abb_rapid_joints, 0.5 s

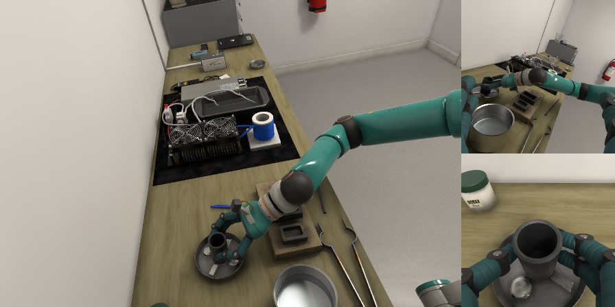R joints 69 52 -34 102 -158 61 -41, 710 -191 56, 83 11 -54, 13 -99 -1, 38, tips 0 -28 145, 12 26 146, -12 27 146. L joints 48 50 12 138 -86 53 -82, 431 86 290, 35 -93 -7, -89 -35 28, 126, tips 0 75 145, 12 -74 147, -12 -74 147. Torso joints 345. Camera 634 176 663, 1 -75 -66, -98 11 -15
T_ROB_R: MoveAbsJ [68.7,52.0,-34.0,101.6,-157.5,61.0,-40.6], vmax, fine, tool0;
T_ROB_R: g_MoveTo 37.6;
T_ROB_R: Set_thumb [0.0,-27.8,144.8];
T_ROB_R: Set_index [11.5,26.5,146.0];
T_ROB_R: Set_middle [-11.5,27.4,146.4];
T_ROB_L: MoveAbsJ [47.7,50.5,11.7,138.5,-86.4,53.5,-82.1], vmax, fine, tool0;
T_ROB_L: g_MoveTo 126.1;
T_ROB_L: Set_thumb [0.0,75.2,145.4];
T_ROB_L: Set_index [11.5,-74.1,146.5];
T_ROB_L: Set_middle [-11.5,-74.1,146.5];
Set_torso [345.4];

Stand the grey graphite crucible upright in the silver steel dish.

T_ROB_R: MoveAbsJ [68.6,51.9,-34.1,101.3,-157.7,60.8,-40.6], vmax, fine, tool0;
T_ROB_R: g_MoveTo 23.1;
T_ROB_R: Set_thumb [0.0,-16.4,141.5];
T_ROB_R: Set_index [11.5,17.2,144.0];
T_ROB_R: Set_middle [-11.5,16.9,144.2];
